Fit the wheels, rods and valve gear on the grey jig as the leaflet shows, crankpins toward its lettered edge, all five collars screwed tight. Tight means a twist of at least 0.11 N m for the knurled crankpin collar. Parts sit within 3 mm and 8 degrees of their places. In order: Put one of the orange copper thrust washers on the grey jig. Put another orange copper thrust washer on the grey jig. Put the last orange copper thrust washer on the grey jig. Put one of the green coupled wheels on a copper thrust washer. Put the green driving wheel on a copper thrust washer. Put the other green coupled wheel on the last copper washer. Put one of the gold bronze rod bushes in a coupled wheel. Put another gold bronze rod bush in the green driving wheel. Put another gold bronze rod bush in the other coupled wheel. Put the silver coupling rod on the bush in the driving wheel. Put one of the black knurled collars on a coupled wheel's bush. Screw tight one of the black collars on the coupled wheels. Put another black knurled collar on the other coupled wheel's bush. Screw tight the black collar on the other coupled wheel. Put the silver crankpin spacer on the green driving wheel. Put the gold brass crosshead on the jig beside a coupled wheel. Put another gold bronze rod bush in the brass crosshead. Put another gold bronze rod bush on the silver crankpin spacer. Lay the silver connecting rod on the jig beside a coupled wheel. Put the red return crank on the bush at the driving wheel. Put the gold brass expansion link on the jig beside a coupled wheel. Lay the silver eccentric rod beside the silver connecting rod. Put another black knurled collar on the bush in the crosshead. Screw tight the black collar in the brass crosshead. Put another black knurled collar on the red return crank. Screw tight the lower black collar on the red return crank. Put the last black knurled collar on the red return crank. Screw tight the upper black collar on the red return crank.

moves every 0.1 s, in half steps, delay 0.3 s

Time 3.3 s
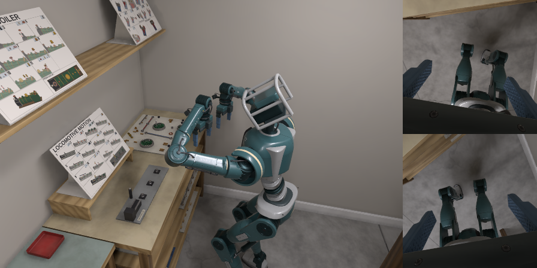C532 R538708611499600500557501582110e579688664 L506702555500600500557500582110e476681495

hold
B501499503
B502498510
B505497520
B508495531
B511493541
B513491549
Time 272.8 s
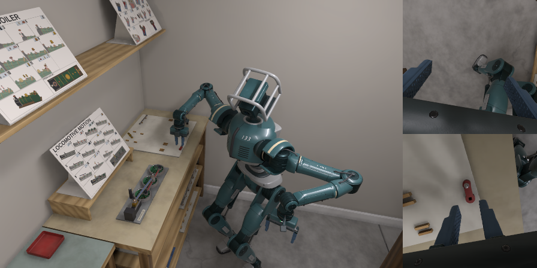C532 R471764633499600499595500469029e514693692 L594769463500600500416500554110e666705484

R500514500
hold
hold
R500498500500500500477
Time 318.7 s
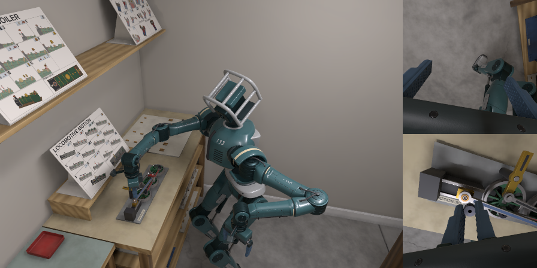C532 R423751505500600500472500596017e452704574 L543769448500600500429500570110e617705454

hold
hold
hold
hold
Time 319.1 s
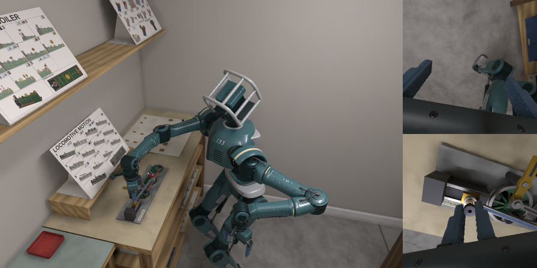C532 R423752504500600499472501596017e452705573 L543769448500600500429500570110e617705454

R500502500
R500506500502502501500
R500510500
R500510500
R500508500
R500508500
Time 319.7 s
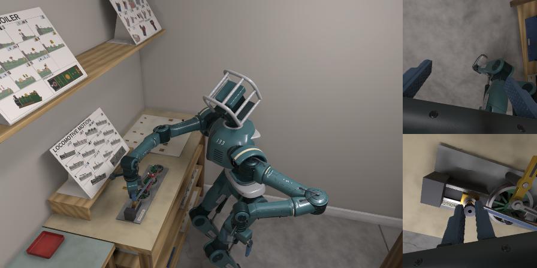C532 R423754504500600500473500596017e452705573 L543769448500600500429500570110e617705454

R500510500
R500510500
R500506500
R500506500
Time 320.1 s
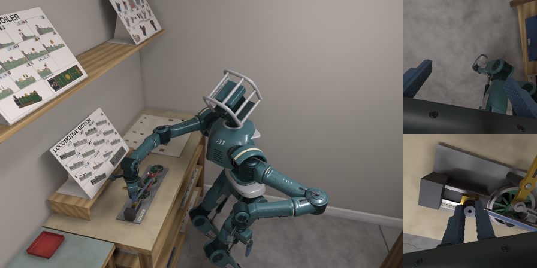C532 R423756504500600500473500596017e452706573 L543769448500600500429500570110e617705454

hold
hold
R500506500500544500500
R500506500500590500500
R500506500500612500500
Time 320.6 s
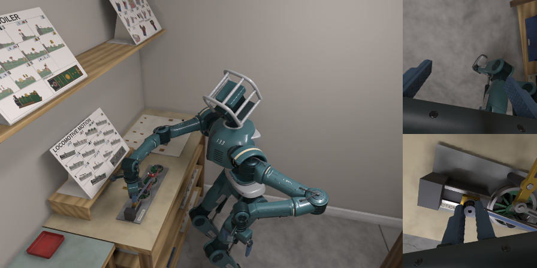C532 R423756504500600500473500596017e452706573 L543769448500600500429500570110e617705454

R500504500500614500500
R500504500500614500500
R500504500500614500500
R500504500500614500500
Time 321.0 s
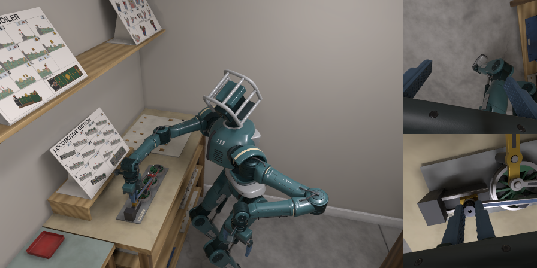C532 R423756504500600499542501591017e452707573 L543769448500600500429500570110e617705454

R500504500502616501500
R500504500502614501500
R500504500500612500500
R500504500500614500500e501512498
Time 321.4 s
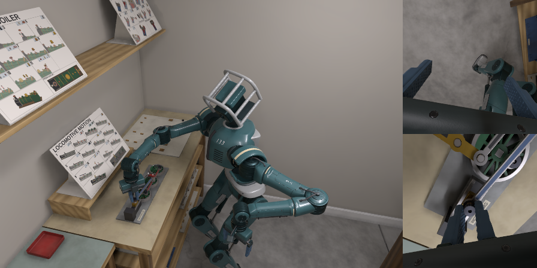C532 R423756504500600499595500532017e452707573 L543769448500600500429500570110e617705454

R500502500502614501500
R500502500502614501500
R500502500499614502500
R500502500499614502500
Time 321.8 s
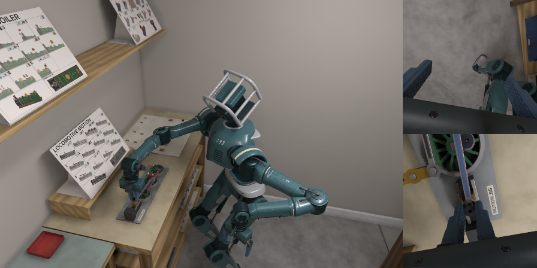C532 R423756504500600499593499462017e452708573 L543769448500600500429500570110e617705454

R500502500500612500500
R500502500502612501500
R500502500502612501500
R500502500500612500500
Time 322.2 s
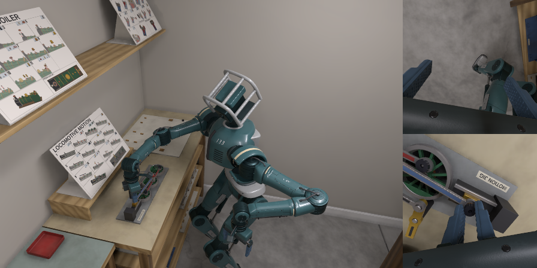C532 R423756504500600499526499404017e452709573 L543769448500600500429500570110e617705454

R500500500500612500500
R500500500500614500500
R500500500500612500500
R500500500500614500500
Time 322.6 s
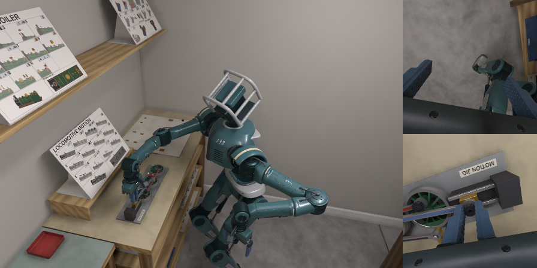C532 R423756504500600499457499410017e452710573 L543769448500600500429500570110e617705454

R500500500500606500514e503510495
R500500500500564500506
R500500500500514500500
R500500500500456500500
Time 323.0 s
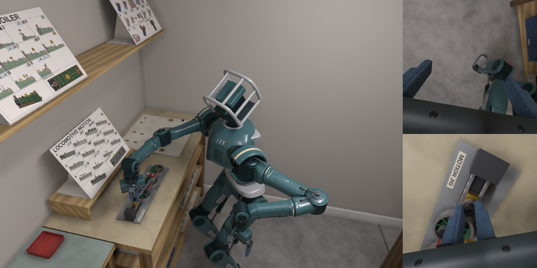C532 R423756504500600499405499469017e452710573 L543769448500600500429500570110e617705454

R501500498501414498500
R500500500501396498500
R500500500500390500500
R500500500500390500500
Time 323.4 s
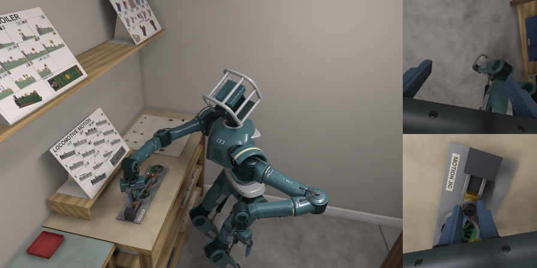C532 R423756504500600499406500467023e453711573 L543769448500600500429500570110e617704454

R500500500500392500500
R500500500500392500500
R499498502498390499500
R500500500498390499500
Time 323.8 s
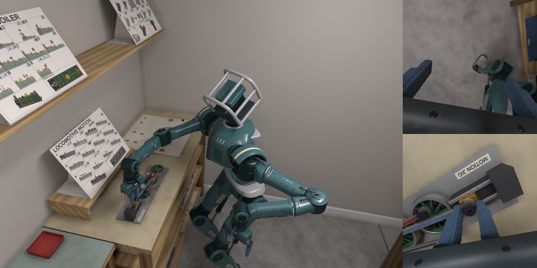C532 R423756504500600500457500410023e453710573 L543769448500600500429500570110e617704454

R500500500500390500500
R500500500500392500500
R500500500500390500500
R498500501500390500500
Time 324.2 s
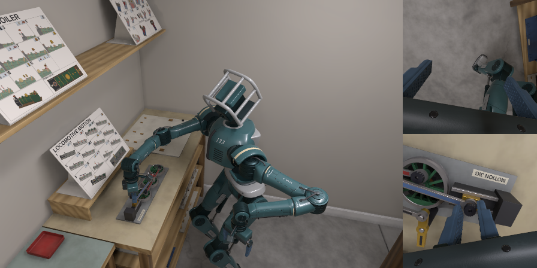C532 R423756504500600499542500409023e452708573 L543769448500600500429500570110e617704454

R500500500500390500500e500504500
R500500500501392498500
R500500500501390498500
R498498499500392500500
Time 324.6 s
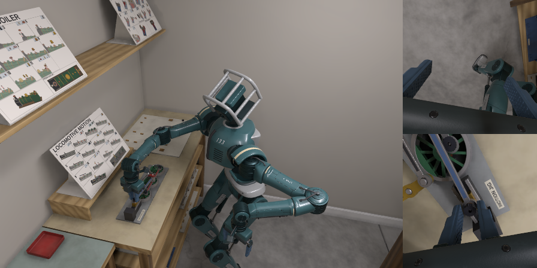C532 R423756504500600500590500457023e452708573 L543769448500600500429500570110e617704454

R500500500500392500500
R500500500500390500500
R500500500501390498500
R500500500501390498500
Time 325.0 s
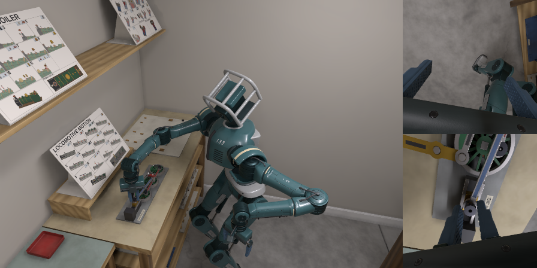C532 R423756504500600500594500533023e452708573 L543769448500600500429500570110e617705454

R500500500501392498500
R500500500498392499500
R500500500498392499500
R500500500500392500500
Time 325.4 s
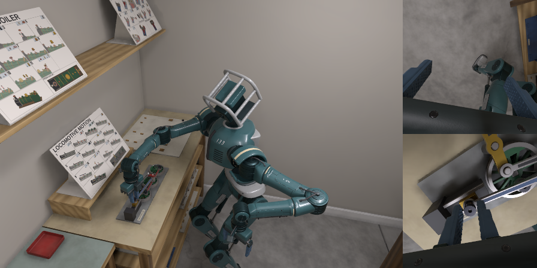C532 R423756504500600500535500594023e452707573 L543769448500600500429500570110e617705454

R500500500500390500500
R500500500500390500500
R500500500500398500489
R500500500501430498500
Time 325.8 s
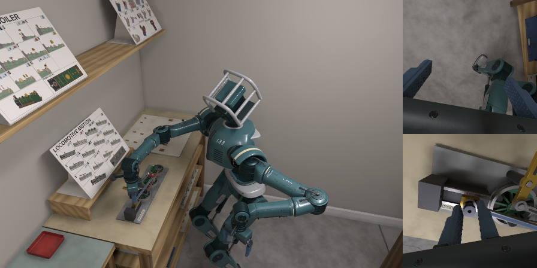C532 R423756504500600500468500595023e452706573 L543769448500600500429500570110e617705454

R500500500501468498500
hold
hold
R500500500500500500494
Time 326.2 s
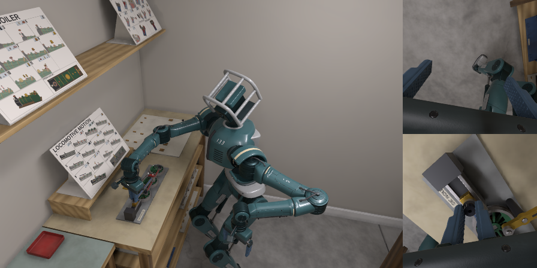C532 R423756504500600499419501558017e452706573 L543769448500600500429500570110e617705454

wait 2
R500500500500546500500
R500500500502590501500
R500500500502608501500
R500500500499608502500
